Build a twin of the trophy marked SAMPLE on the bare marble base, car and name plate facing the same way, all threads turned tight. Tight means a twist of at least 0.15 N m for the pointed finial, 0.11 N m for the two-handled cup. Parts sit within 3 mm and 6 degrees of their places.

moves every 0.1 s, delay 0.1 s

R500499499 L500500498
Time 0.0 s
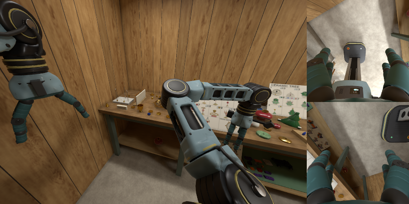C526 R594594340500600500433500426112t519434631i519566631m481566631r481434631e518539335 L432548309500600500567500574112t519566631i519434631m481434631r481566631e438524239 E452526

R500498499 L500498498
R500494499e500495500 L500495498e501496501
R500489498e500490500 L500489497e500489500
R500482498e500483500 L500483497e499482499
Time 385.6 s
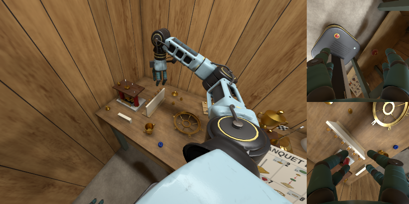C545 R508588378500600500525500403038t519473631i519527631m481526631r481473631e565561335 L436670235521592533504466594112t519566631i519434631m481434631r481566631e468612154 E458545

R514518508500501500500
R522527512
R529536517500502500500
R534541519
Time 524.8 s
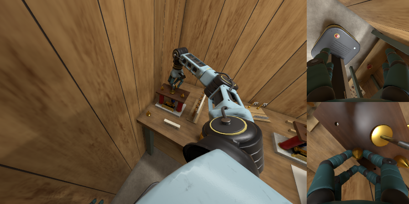C545 R539614403500600500404500471017t519483631i519516631m481506627r481495627e568569333 L436670235521592533504466594112t519566631i519434631m481434631r481566631e468612154 E458545

R510499498500562500500
R511499496500568500500
R510499494500567500500
R507499495500548500500
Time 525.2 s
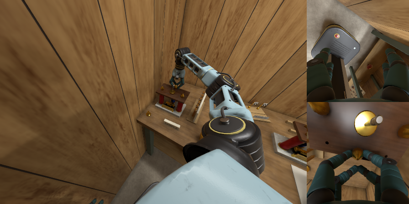C545 R542614403500600500408500540017t519483631i519517631m481506627r481495627e570569332 L436670235521592533504466594112t519566631i519434631m481434631r481566631e468612154 E458545

R503499496500527500500
hold
R500499498
hold
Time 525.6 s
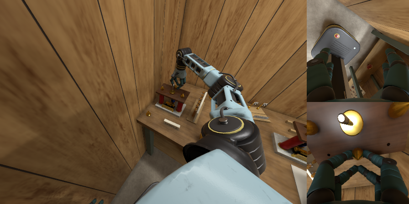C545 R543614402500600500426500568017t519483631i519517631m481506627r481495627e572569331 L436670235521592533504466594112t519566631i519434631m481434631r481566631e468612154 E458545

hold
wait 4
R499499499500493500500t500508497i500487495m500494497r500506497
R497499500500484500500t500499500i500499500m500501500r500501500
R495499502500467499500t500498500i500502500m500502500r500498500
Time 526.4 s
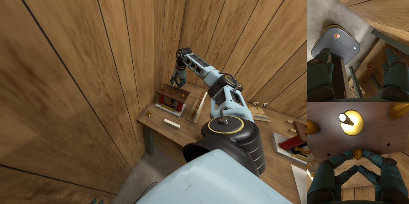C545 R543614402499600500424500565018t519483631i519517631m481506627r481494627e572569331 L436670235521592533504466594112t519566631i519434631m481434631r481566631e468612154 E458545

R493499502500452499500t500496500i500504500m500504500r500496500
R491499502500442500500t500494500i500507499m500510501r500489501
R490499501500438500500t500494500m500512502r500487502
R490499499500437500500t500498500i500503500m500511503r500488503
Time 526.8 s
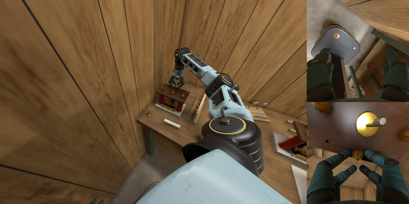C545 R541615403500600499401500517029t519477631i519522631m481513628r481487628e569569333 L436670235521592533504466594112t519566631i519434631m481434631r481566631e468612154 E458545

R491498497501440500500m500508502r500492502
R493498497501457500500
Rm500503501r500497501
R499499498500492500500
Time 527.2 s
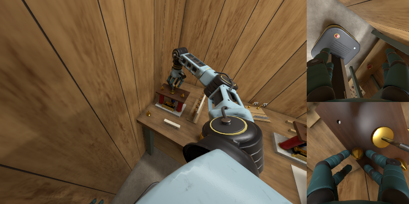C545 R538614403500600500410500456032t519476631i519524631m481522630r481478631e568569333 L436670235521592533504466594112t519566631i519434631m481434631r481566631e468612154 E458545

hold
hold
hold
Rt500511500i500489500m500489500r500511500
R500499498500501500500t500503499i500494498m500494498r500506498
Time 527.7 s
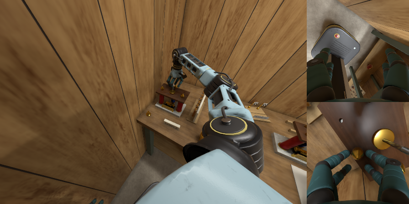C545 R538614403500600500412500453032t519476631i519524631m481523631r481477631e568569333 L436670235521592533504466594112t519566631i519434631m481434631r481566631e468612154 E458545

Rt500503500i500496500m500496500r500504500
R500498499500501500500t500499500m500495500r500505500
R500498499500502500500t500507499i500491498m500492498r500508498
R500498499500503500500t500512496i500482493m500484494r500516494
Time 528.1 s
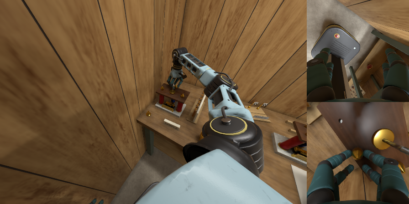C545 R538614403500600500411500454023t519480631i519519631m481517631r481484631e568569333 L436670235521592533504466594112t519566631i519434631m481434631r481566631e468612154 E458545

R501499499500506500500t500516494i500476489m500481490r500519490
R502499499500512500500m500486492r500514492
R504498500501524500500t499515494i500476489m500489494r500512494
R506498500501537500500i500477490m500489495
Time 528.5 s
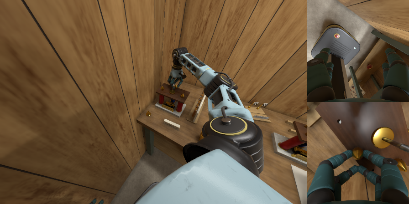C545 R538614403500600499409500460018t519483630i519517631m481506627r481494627e568569333 L436670235521592533504466594112t519566631i519434631m481434631r481566631e468612154 E458545

R508498499500551500500r500511495
R510499498500562500500
R511499496500569500500
R510498494500568500500
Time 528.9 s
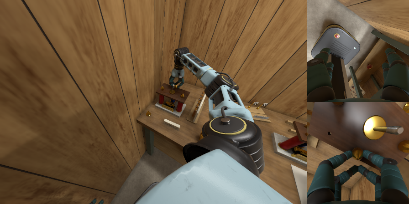C545 R541614403500600500401500510017t518483630i519517631m481506627r481494627e569569333 L436670235521592533504466594112t519566631i519434631m481434631r481566631e468612154 E458545

R507498495500549500500
hold
R501498498500509500500
hold
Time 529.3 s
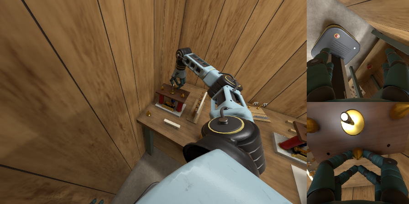C545 R543614402500600500425500566017t518483630i519517631m481506627r481494627e571569331 L436670235521592533504466594112t519566631i519434631m481434631r481566631e468612154 E458545

hold
hold
R499498499500493500500t500508498i499488496m500494498r500506498
R498498500500484500500t500499500i500499500m500499500r500500499
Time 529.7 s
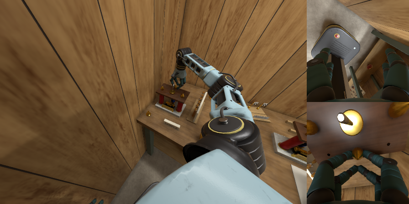C545 R543614402500600500426500567018t518483630i519517631m481506627r481494627e572569331 L436670235521592533504466594112t519566631i519434631m481434631r481566631e468612154 E458545

R496498501500468500500t500498500i500502500m500502500r500498500
R493499502500453500500t500496500i500504500m500504500r500496500
R491499502500442500500t500495500i500505499m500511501r500490501
R490499500500438500500t500494500i500505499m500512502r500488502
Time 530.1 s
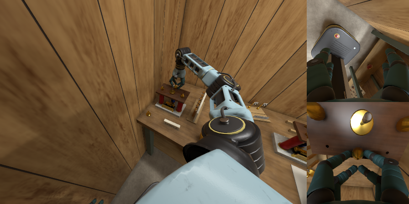C545 R542614403500600500406500535025t518479631i519520631m481509628r481491628e570569332 L436670235521592533504466594112t519566631i519434631m481434631r481566631e468612154 E458545

R490499498500437500500t501498500i500503499m500511502r500489502
R491499497500440500500i500501500m500508502r500492502
R493498497501457500500
R496498497501477500500m500503501r500497501
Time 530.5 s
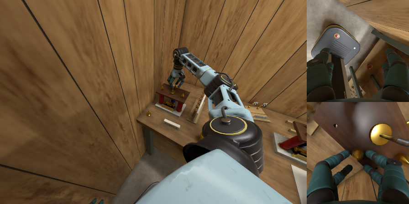C545 R539614403500600499406500465032t519476631i519524631m481521630r481479630e568569333 L436670235521592533504466594112t519566631i519434631m481434631r481566631e468612154 E458545

hold
hold
hold
R500500499t500505500i500495500m500495500r500505500
Ri500496500m500497500r500503500
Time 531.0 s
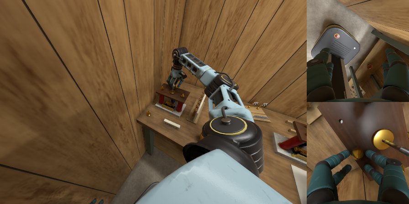C545 R538614403500600500411500454031t519476631i519524631m481523631r481477631e569569333 L436670235521592533504466594112t519566631i519434631m481434631r481566631e468612154 E458545

R500500500500501500500t500504499i500493498m500493498r500507498
Rt500503500i500496500m500496500r500504500
R500499499500502500500t500499501i500499501m500496501
R500498499500503500500i500502501r500502501
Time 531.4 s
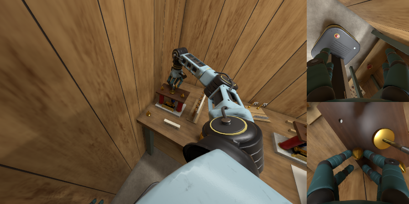C545 R538614403500600500411500454022t519481631i519519631m481517630r481483630e568569333 L436670235521592533504466594112t519566631i519434631m481434631r481566631e468612154 E458545

R501499499500506500500t500499500m500496500r500503500
R502499500500512500500t500503499i500497499m500497499r500501500
R504499500500524500500t500509497i500487496m500489496r500509497
R506499500500537500500t500514495i500479492m500483492r500517493
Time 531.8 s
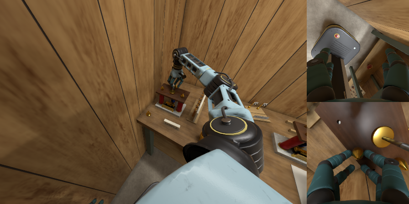C545 R538614403500600500407500463023t519481631i519520631m481513631r481485631e568569333 L436670235521592533504466594112t519566631i519434631m481434631r481566631e468612154 E458545

R508499499500551500500t500515494i500476490m500481490r500519490
R510498498500562500500i500478490m500487493r500513493
R511498496500568500500t500515495i500478491m500488494r500512494
R510498494500567500500
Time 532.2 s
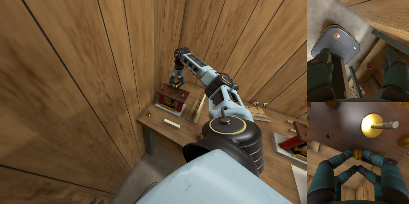C545 R541615403500600500402500521018t519483630i519517631m481505627r481494627e569569333 L436670235521592533504466594112t519566631i519434631m481434631r481566631e468612154 E458545

R507498495500548500500i500478490
R503498496500526500500
hold
Rt500510497i500484494m500494498r500506498
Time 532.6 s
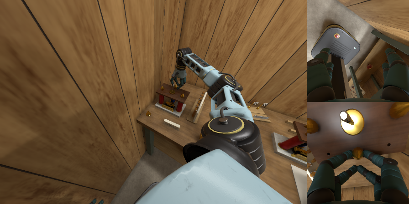C545 R543614402500600500425500567018t519483631i519517631m481505627r481493628e571569332 L436670235521592533504466594112t519566631i519434631m481434631r481566631e468612154 E458545

Rt500508497i500486495m500496498r500504498
Rt500510496i500484494m500494497r500507497
Rt500509497i500486495m500496498r500505498
R500499499500499500500t500505499i500492498m500499500r500501500
R499499499500494500500t500502500i500497499m500499500
R498499500500485500500t500499500i500501500m500501500r500499500
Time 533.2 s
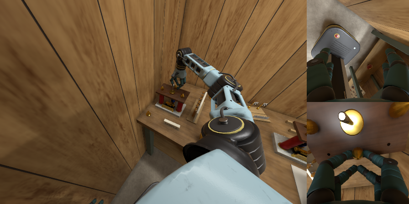C545 R543614402500600500425500567020t518482631i519518631m481506628r481492629e571569331 L436670235521592533504466594112t519566631i519434631m481434631r481566631e468612154 E458545

R495499501500468500500t500497500i500503500m500503500r500497500
R493499502500453500500t500495500i500504500m500505500r500495500
R491499502500443500500t500494500i500506500m500513502r500489502
R490498500501439500500t500497500i500503500m500513502r500489502
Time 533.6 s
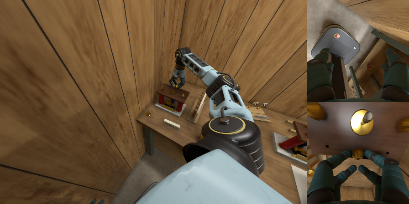C545 R542614403500600499406500534028t518478631i519522631m481509628r481489629e570569332 L436670235521592533504466594112t519566631i519434631m481434631r481566631e468612154 E458545

R490498499501437500500m500511502r500491502
R491498497501440500500t500501500m500507501r500494501
R493499497500457500500m500504501
R496499497500477500500
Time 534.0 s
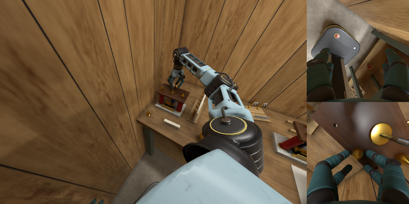C545 R539614403500600500406500465032t518476631i519524631m481522631r481478631e568569333 L436670235521592533504466594112t519566631i519434631m481434631r481566631e468612154 E458545

hold
Rr500499500
hold
hold
Rt500511500i500489500m500490500r500510500
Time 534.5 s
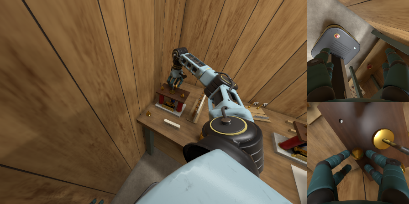C545 R538614403500600500411500454031t518476631i519524631m481523631r481477631e568569333 L436670235521592533504466594112t519566631i519434631m481434631r481566631e468612154 E458545

R500499499t500504499i500493498m500494499r500506499
R500499499500501500500t500504500i500496500m500496500r500503500
Rt500500499m500495500r500505500
R500499499500502500500r500504500
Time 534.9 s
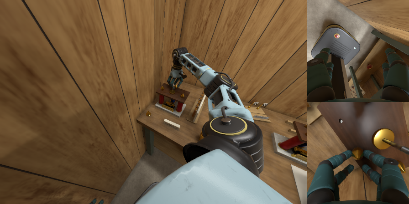C545 R538614403500600500411500454022t518481631i519519631m481517631r481483631e568569333 L436670235521592533504466594112t519566631i519434631m481434631r481566631e468612154 E458545

R500499499500503500500r500504500
R501499499500506500500t500506499i500491497m500494498r500505498
R502499499500512500500t500511496i500483493m500487493r500513494
R504499500501524500500t500515494i500476489m500481490r500519490
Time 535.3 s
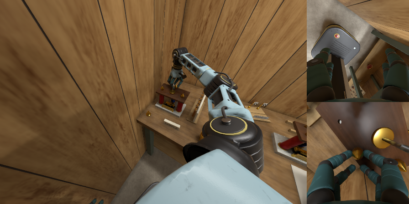C545 R538614403500600499409500458020t518482631i519518631m481511630r481488630e568569333 L436670235521592533504466594112t519566631i519434631m481434631r481566631e468612154 E458545

R506498500501537500500m500485492r500515492
R508498500500551500500t500515495i500477490r500512494
R510498498500562500500
R510498496500568500500
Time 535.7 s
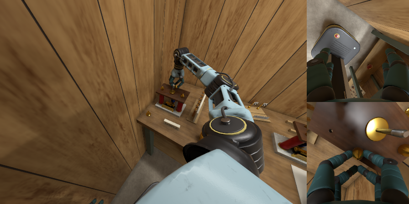C545 R540615403500600500400500501017t518483630i519517631m481505627r481494627e569569333 L436670235521592533504466594112t519566631i519434631m481434631r481566631e468612154 E458545

R510498494500567500500
R507498495500548500500
R504498496499527500500
R501499498
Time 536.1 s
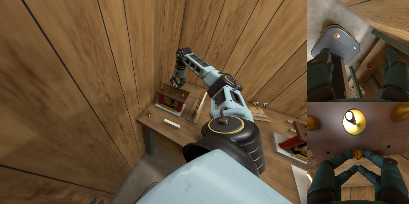C545 R543614402500600500423500564017t518483631i519517631m481505627r481494627e571569331 L436670235521592533504466594112t519566631i519434631m481434631r481566631e468612154 E458545

hold
R500498499500500500500
hold
R499498499501496500500t500507497i500488495m500494497r500506497
R498498500501490500500t500499500i500499500m500501500r500501500
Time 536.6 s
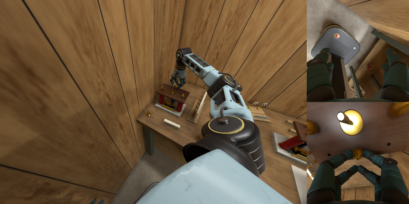C545 R543615402500600499426500568017t518483631i519517631m481505627r481494627e571569332 L436670235521592533504466594112t519566631i519434631m481434631r481566631e468612154 E458545

R497498501500476500500t500498500i500502500m500502500r500498500
R494498502500460500500t500496500i500504500m500504500r500496500
R492499502500447500500t500494500i500507500m500510501r500490501
R490499501500440500500m500512503r500488503
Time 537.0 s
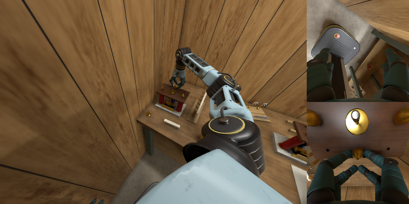C545 R543614403500600500413500549023t518480631i519520631m481508627r481492628e570569332 L436670235520592533504466594112t519566631i519434631m481434631r481566631e468612154 E458545

R489499500500437500500t500498500i500502500m500512503r500489503
R490499498500436500500m500508502r500492502
R492499497501447500500m500505501r500495501
R495499497501467500500
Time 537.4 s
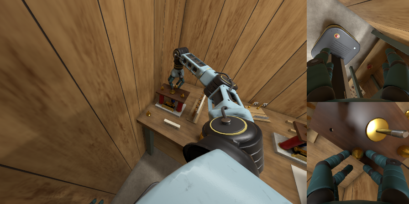C545 R539614403500600499402500480032t518476631i519524631m481520630r481480630e568569333 L436670235521592533504466594112t519566631i519434631m481434631r481566631e468612154 E458545

hold
hold
Rm500501500r500499500
hold
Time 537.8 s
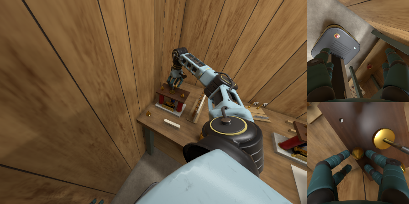C545 R538614403500600500412500453031t518476631i519524631m481522631r481477631e568569333 L436670235521592533504466594112t519566631i519434631m481434631r481566631e468612154 E458545

Rt500506500i500494500m500495500r500505500
R500498498t500503500i500498500m500499500r500502500
Rt500506499i500490498m500491498r500509498
R500499498500501500500t500505500i500495500m500496500r500504500
Rt500502500i500498500
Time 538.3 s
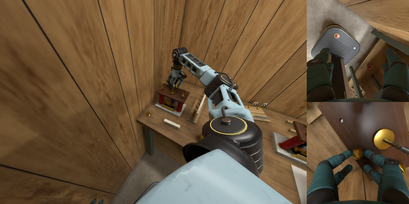C545 R538614403500600500412500453023t518480631i519520631m481520630r481481631e568569333 L436670235521592533504466594112t519566631i519434631m481434631r481566631e468612154 E458545

R500499498500502500500t500499500i500501500m500498501r500502501
R500499499500503500500m500497501r500503501
R500499499500506500500m500496501r500504501
R501499499500512500500t500506499i500491498m500494498r500506498
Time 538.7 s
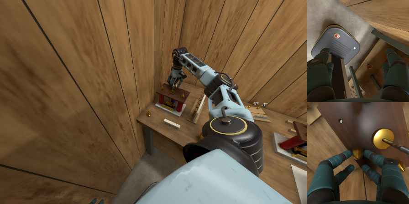C545 R538614403500600500411500455023t518480631i519519631m481515631r481485631e568569333 L436670235521592533504466594112t519566631i519434631m481434631r481566631e468612154 E458545

R503499500500524500500t500512496i500482493m500487493r500514493
R506499500500537500500t500516494i500476490m500481490r500519490
R508499500500551500500i500478490m500485492
R510498498500562500500t500515494i500478490
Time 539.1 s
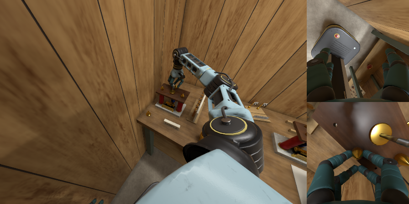C545 R539614403500600500403500477018t518482630i519516630m481506627r481494627e568569333 L436670235521592533504466594112t519566631i519434631m481434631r481566631e468612154 E458545

R511498496500569500500
R510498494500568500500
R507498494500549500500
hold
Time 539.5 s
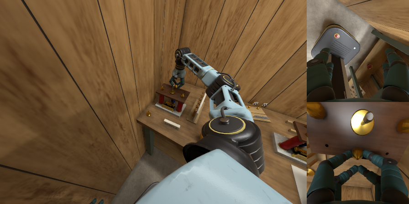C545 R542614403500600500413500549017t518483630i519516630m481506627r481495627e570569332 L436670235521592533504466594112t519566631i519434631m481434631r481566631e468612154 E458545

R501498497500509500500
R500498498
hold
hold
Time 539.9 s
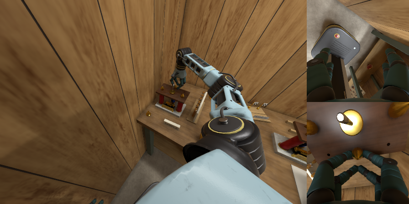C545 R543614402500600500426500567017t518483630i519516630m481506627r481495627e572569331 L436670235521592533504466594112t519566631i519434631m481434631r481566631e468612154 E458545

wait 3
R500497498
hold
hold
R499497499500493500500t500508498i500488496m500494497r500506497
R498498500500484500500t500501500i500501500m500499500r500499500
R495498501500468500500t500498500i500502500m500502500r500498500
R493498501500453500500t500496499i500504499m500504500r500496500
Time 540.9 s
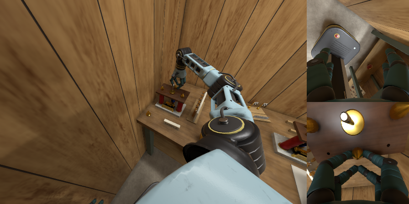C545 R543614402500600500422500562019t518482631i519517631m481506627r481494628e571569331 L436670235521592533504466594112t519566631i519434631m481434631r481566631e468612154 E458545

R491498501500442500500t500494499i500505499m500510501r500490501
R490499500500438500500t500494501i500505500m500512503r500488503
R489499499500437500500t500498501i500503501m500511503r500489503
R490499497501440500500i500501501m500508502r500492502
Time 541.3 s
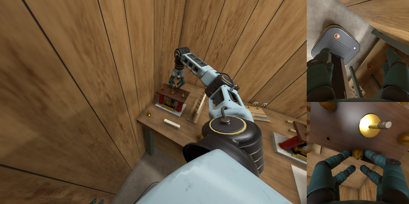C545 R540614403500600499400500508030t518476630i519523630m481514629r481485629e569569333 L436670235521592533504466594112t519566631i519434631m481434631r481566631e468612154 E458545

R493499497501457500500t501502500m500505501r500495501
hold
Rm500502501
Rr500499500
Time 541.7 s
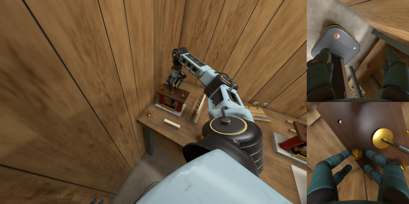C545 R538614403500600500411500455031t519476631i519524631m481522631r481478631e568569333 L436670235521592533504466594112t519566631i519434631m481434631r481566631e468612154 E458545

hold
R500498499500500500500
hold
hold
R500499498
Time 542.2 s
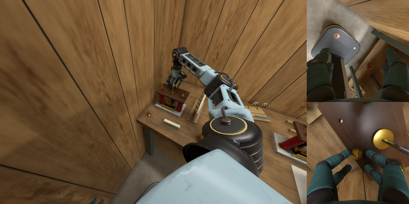C545 R538614403500600500412500453031t519477631i519524631m481523631r481477631e568569333 L436670235521592533504466594112t519566631i519434631m481434631r481566631e468612154 E458545

hold
hold
R500500499t500511500i500489500m500489500r500510500
R501501499500501500500t500503499i500494498m500494498r500505499
Rt500503500i500496500m500495500r500503500
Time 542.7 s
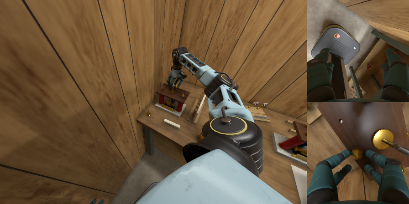C545 R538614403500600500412500453026t519479631i519522631m481521632r481479631e568569333 L436670235521592533504466594112t519566631i519434631m481434631r481566631e468612154 E458545

Rt500499500m500495500r500504500
R500499499500501500500i500500501
R501499499500503500500
R501499499500507500500t500504499i500493498m500496498r500503499
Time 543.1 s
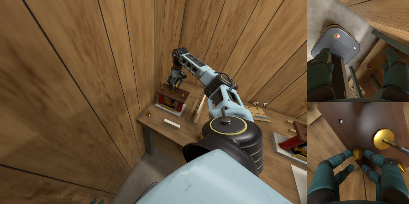C545 R538614403500600500411500454023t519480631i519519632m481514631r481484631e568569333 L436670235521592533504466594112t519566631i519434631m481434631r481566631e468612154 E458545

R502499500500512500500t500510496i500484494m500488494r500511495
R503499500500524500500t500515494i500477490m500481490r500518491
R506499500500537500500t500515494i500477489m500483491r500517491
R508499500500551500500i500476490r500513494
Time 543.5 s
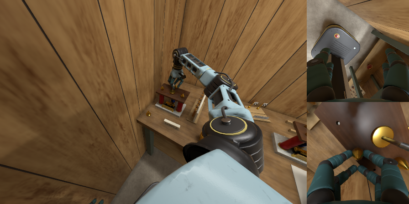C545 R539615403500600499406500466019t519482630i519518631m481505627r481493628e568569333 L436670235521592533504466594112t519566631i519434631m481434631r481566631e468612154 E458545

R510498498500562500500m500488494
R511498496500568500500
R510498495500567500500
R507499495500548500500
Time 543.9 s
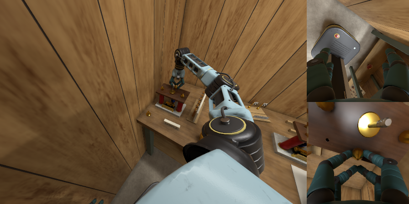C545 R542615403500600500405500531019t519482630i519518631m481505627r481493628e570569332 L436670235521592533504466594112t519566631i519434631m481434631r481566631e468612154 E458545

R504498496500526500500
hold
hold
hold
